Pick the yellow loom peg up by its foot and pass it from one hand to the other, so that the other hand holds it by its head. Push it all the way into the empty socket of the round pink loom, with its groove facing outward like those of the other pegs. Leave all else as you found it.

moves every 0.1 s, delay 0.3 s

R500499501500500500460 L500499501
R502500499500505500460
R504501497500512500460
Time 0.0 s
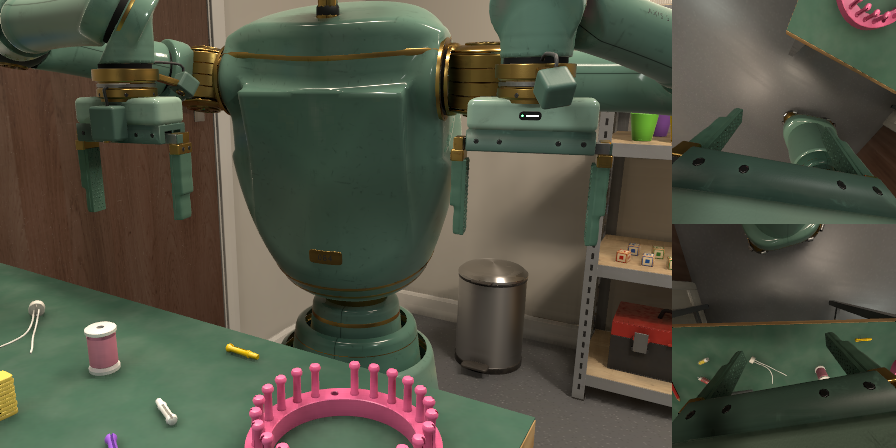C514 R444539416500600500593500464110e391487465 L547541388500600501406500534110e609504419

R507502494500524499460
R511503491500538498460 L500500500
R514504488500546499483
R515504487500550499500
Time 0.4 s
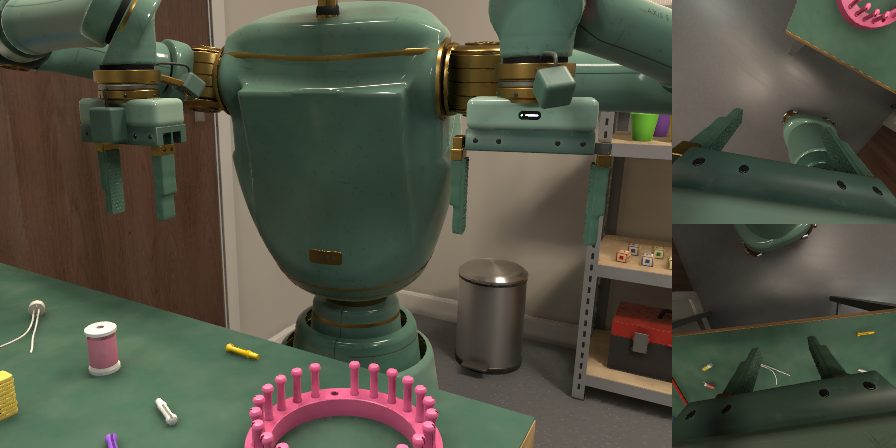C514 R445540415500600500587500451050e391488464 L547541388500600501406500534110e609504419

R515504486499552498500
R515504487500552498500e512518488
R515504487501552498500
R515505486501552498500
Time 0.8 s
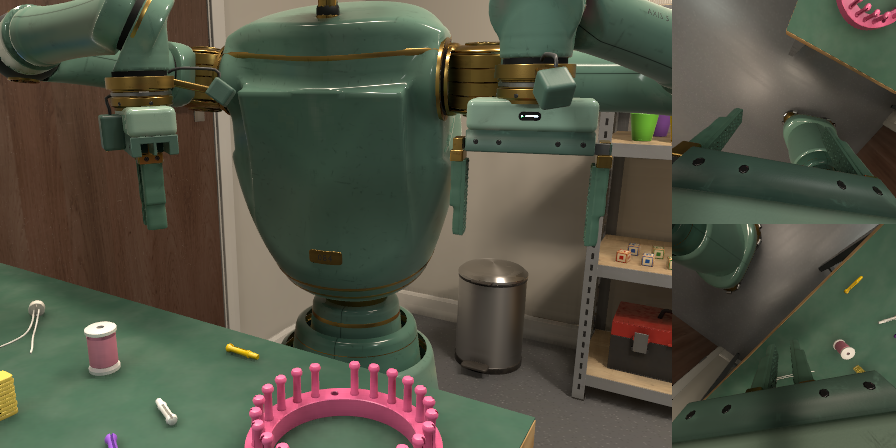C514 R451542409502600499534499406018e396492459 L547541388500600501406500534110e609504419

R515504486500551498500
R515504487501552497500
R515505487501552497500
R515505487502552497500
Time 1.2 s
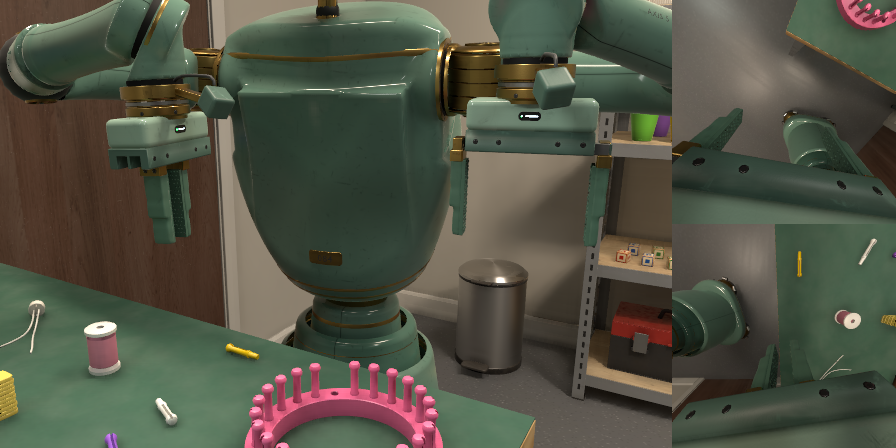C514 R458544403504600498456501410018e402499454 L547541388500600501406500534110e609504419

R515504487502552497500e518517492
R515504486502552497500e520518492
R515504487503551496500e519514493
R515505487503552496500e517507494
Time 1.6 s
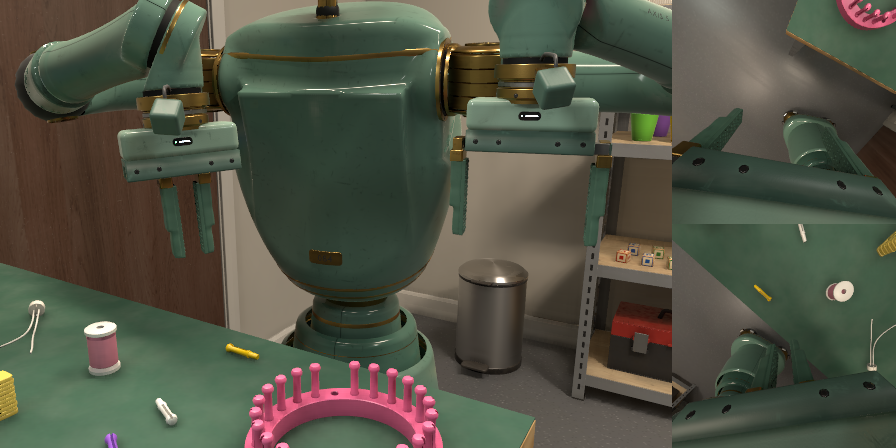C514 R464546397507600497405506470018e409504449 L547541388500600501406500534110e609504419

R515505487503552497500e517501494
R515504487504552496500e519501493
R515505487504551496500e518502495
R514507487504551496500e517501496
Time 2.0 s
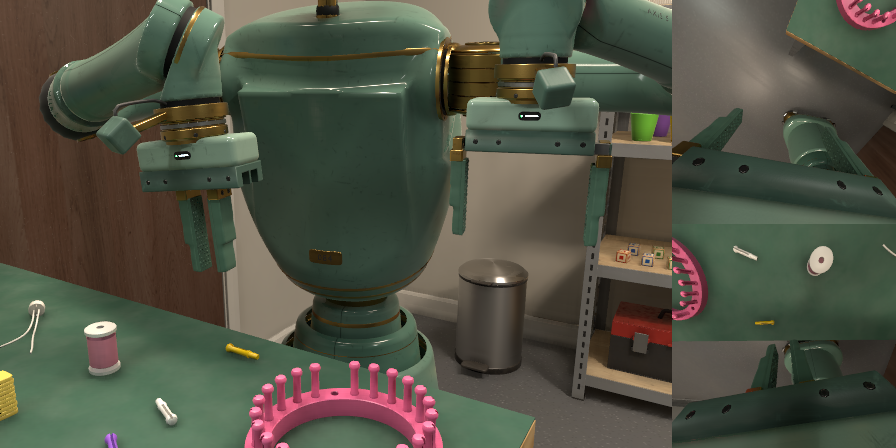C514 R471548391509599495413510547018e418510446 L547541388500600501406500534110e609504419

R513509488504552496500e516504496
R513511489505552495500e516506497
R512511490505548495500e515505498
R510508491504541496500e513503499
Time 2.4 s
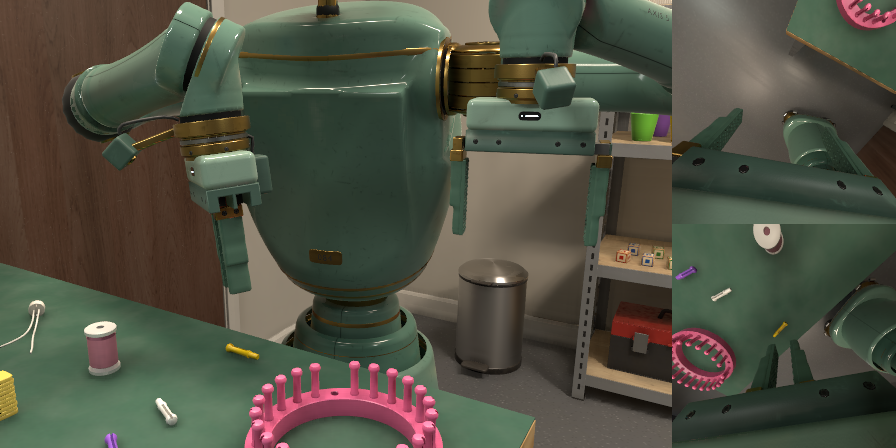C514 R477551384511599494473509596018e426511444 L547541388500600501406500534110e609504419

R507506494503530497500e509503499
R504503497501517498500
R501501499500507499500
R500500501500502500500
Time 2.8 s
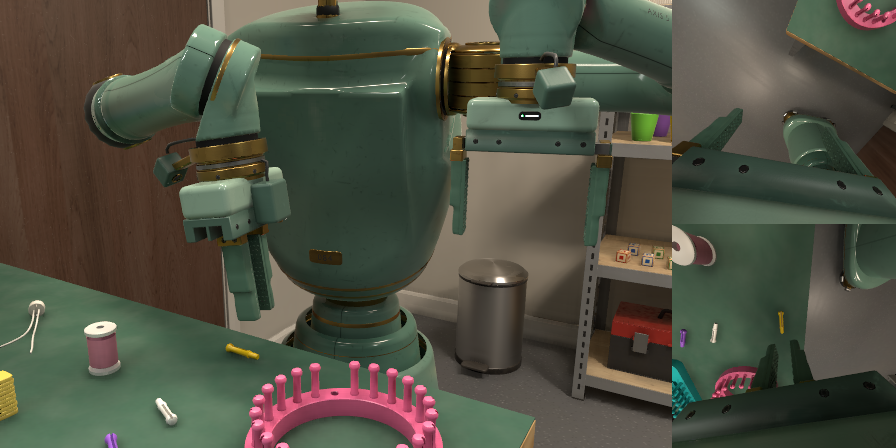C514 R482556380513599493540501592018e433512443 L547541388500600501406500534110e609504419

hold
hold
R500499500
hold
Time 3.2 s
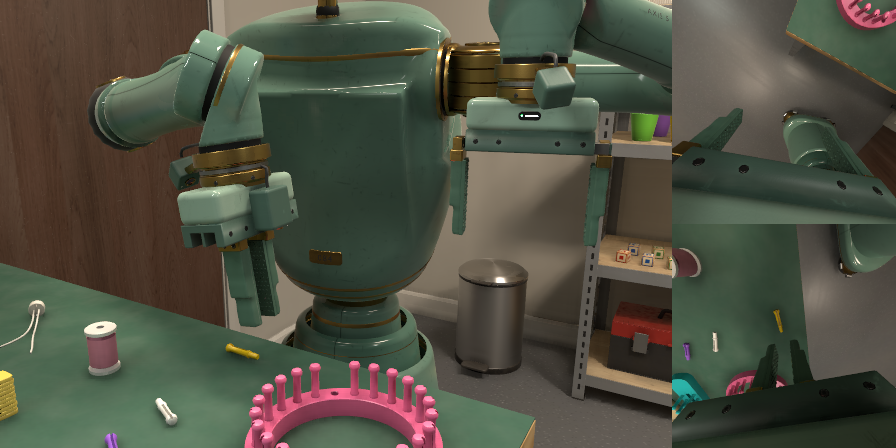C514 R483557380513599492550500587018e434513443 L547541388500600501406500534110e609504419

R500500501
R500504501
R499508500
R498514500500501500500e497503501
R498518501
R499516501
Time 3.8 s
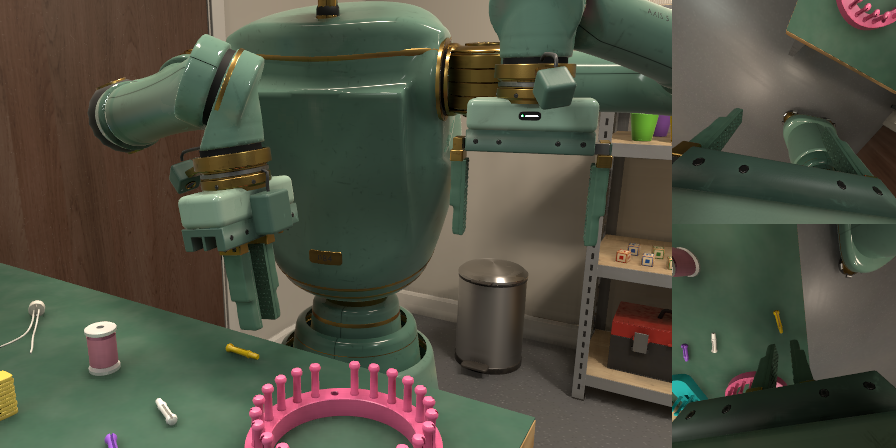C514 R482558379513599492550500587018e434514443 L547541388500600501406500534110e609504419

R500513501
R500508501
R500504501
R500502500
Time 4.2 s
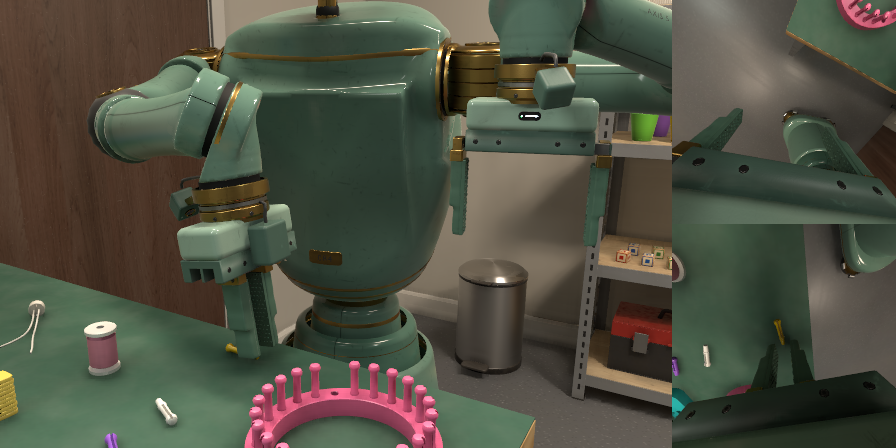C514 R482565379513599492551500586018e434517443 L547541388500600501406500534110e609504419

R500501500500500500488
hold
hold
hold
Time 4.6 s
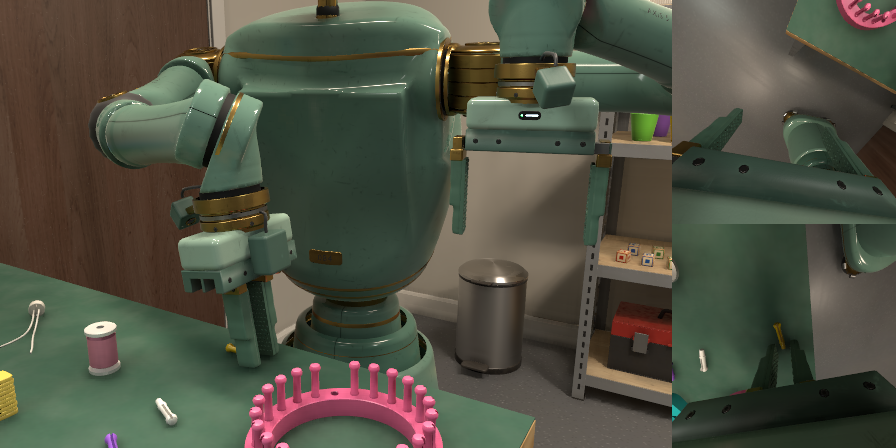C514 R482567379513599492551500586015e434518443 L547541388500600501406500534110e609504419

R500500501500500500497 L499499500500500500460
R501498501499498500500 L496498498501501501460
R501495500498494500500 L492497496502502503460
R501490499495485500508 L485496494502502505460
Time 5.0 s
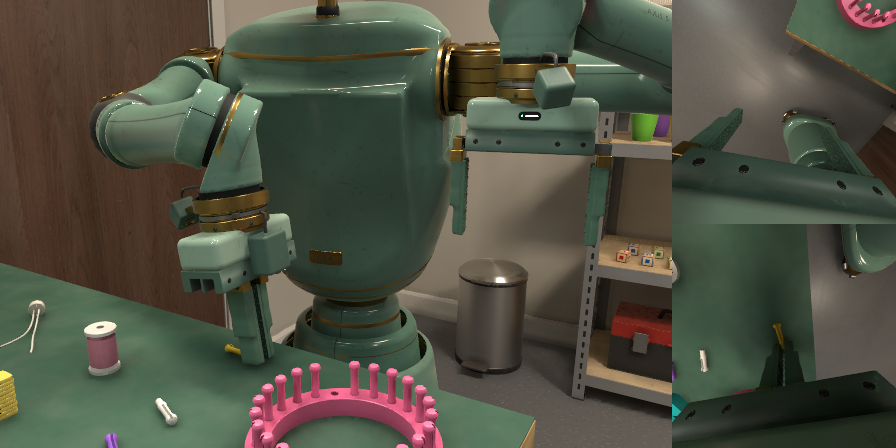C514 R482567379513599492551500586004e434518443 L547541388500600501406500534110e609504419

R501487499491475500500 L480495491503503506460
R501487498487465500500 L477494490504504507486
R502489497484460501500 L476494489504504508500
R503489497483459503500 L475494489504504508500
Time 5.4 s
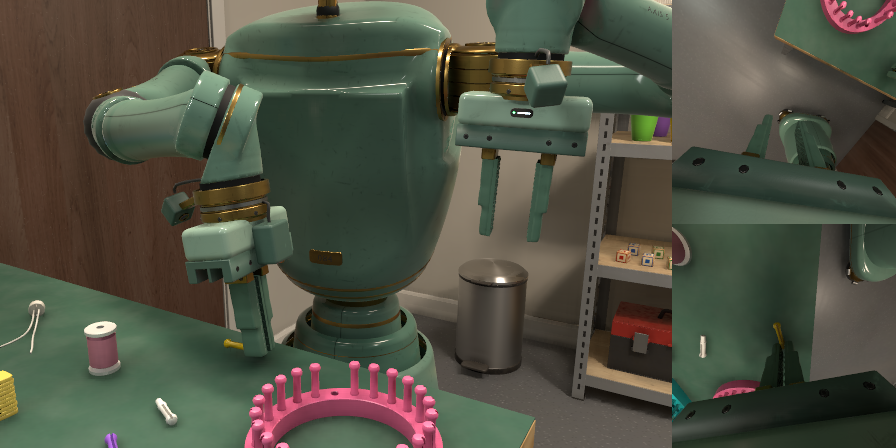C514 R482564379514598489535506594004e432517443 L542540385495600504407494537022e607504417

R503489498483459505500 L475493489504504508500
R502489497481459506500 L476493489504503508500
R503489497480459507500 L476494489504503509500
R504489497480460508500 L476493489503504509500
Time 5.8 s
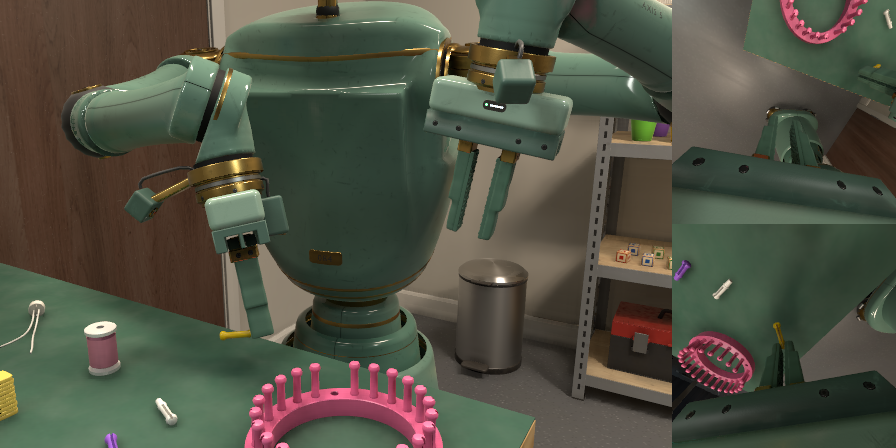C514 R483559378522595476475529593004e425516445 L531537380484598512411480542018e599505411

R504489496480462510500 L476493489503504508500
R505490495478462511500 L476493489503503508500
R505490495477463512500 L476493489503503509500
R506490495477464514500 L476493489503504509500
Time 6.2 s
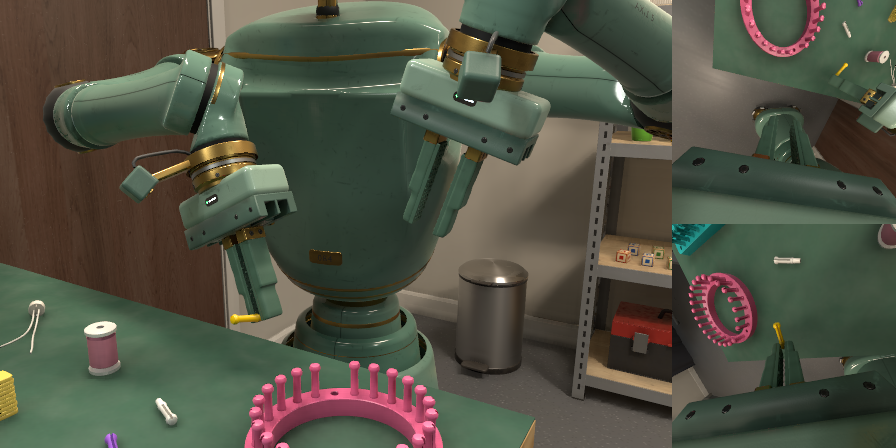C514 R485555376529589464424544548004e418514446 L520534375472594519417466545018e591507406

R505489495476465515500 L476494489503503509500
R505490495475465516500 L475497491503503509500
R506490496476467516500 L475501494502503508500
R505491496478471516500 L478503496502503508500
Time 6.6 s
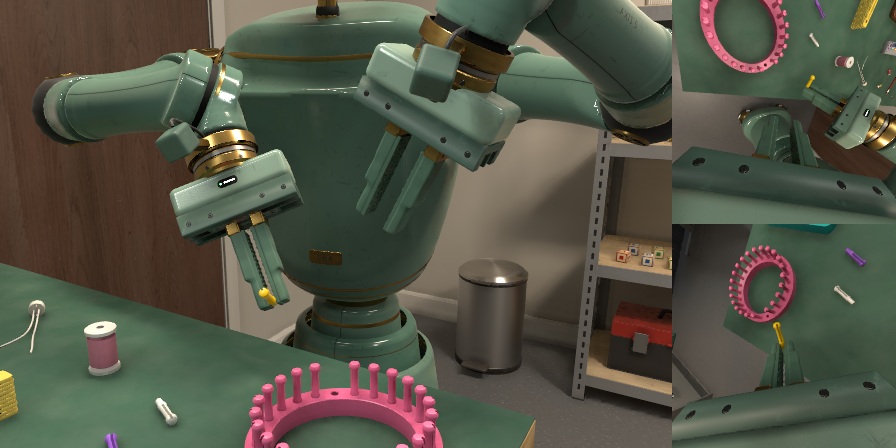C514 R487550373535581453406531484004e415512448 L510532369461588526425453547018e581507403

R504492497481477513500 L482504498501502507500
R503495499488486508500 L488503499501501504500
R501497500494493504500 L494501500
R500498500497497502500 L498499501500500501500
